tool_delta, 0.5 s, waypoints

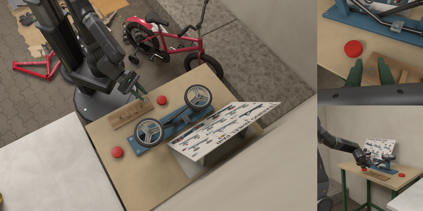R -51 897 471, 71 60 -38, -48 0 -88, 28. Camera 964, 3 91 42, 100 -3 0

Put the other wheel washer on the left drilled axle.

R490494505501500500500
